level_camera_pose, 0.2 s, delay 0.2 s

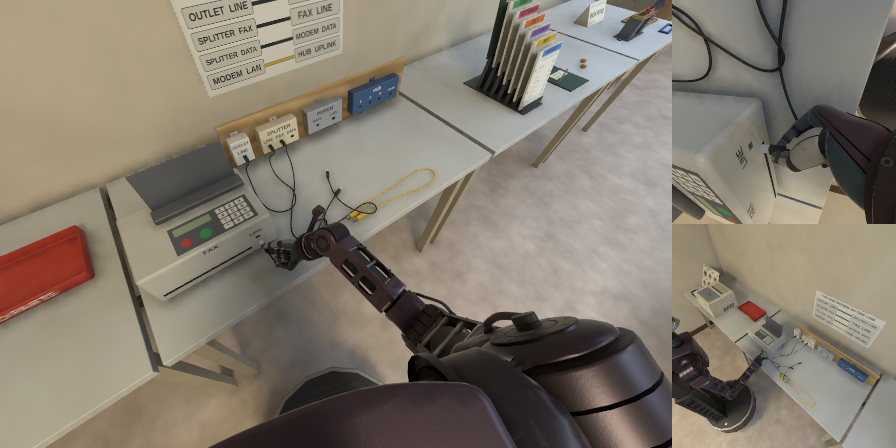R -174 596 339, -99 7 15, 7 100 0, 0, tips 12 31 105, 13 50 105, 6 38 53, -8 36 47, -18 35 43. Base. Head -19 55. Camera 656, 0 82 57, 100 0 0
R457649335401507515507600500000t500500500i500500500m500500500r500500500l500500500 B500500500 E500500

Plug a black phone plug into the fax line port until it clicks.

R454649338403513519512599496000t501508498i501493497r500501500
